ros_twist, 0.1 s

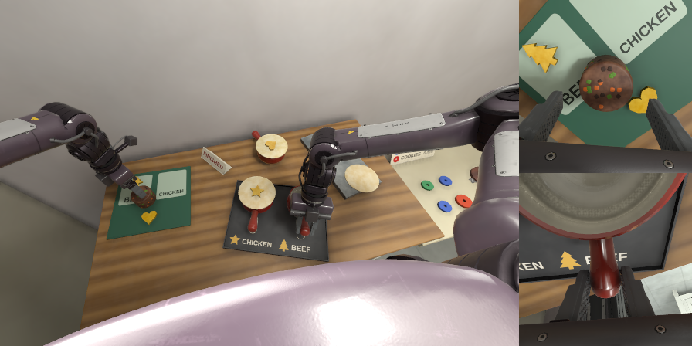R 295 -198 74, -38 14 -91, -36 -93 1, 31. L 550 316 104, 1 -1 -100, -76 -65 0, 87. Base. Camera 126 -16 690, 54 -13 -83, -22 -97 0

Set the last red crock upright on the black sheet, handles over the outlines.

right_twist: {linear: {x: 0.000, y: -0.007, z: -0.075}, angular: {x: 0.12, y: 0.47, z: -0.02}}
right_gripper: {position: 0.024}
left_twist: {linear: {x: 0.000, y: 0.000, z: 0.000}, angular: {x: 0.00, y: 0.00, z: 0.00}}
left_gripper: {position: 0.087}
cmd_vel: {linear: {x: 0.000, y: 0.000}, angular: {z: 0.00}}
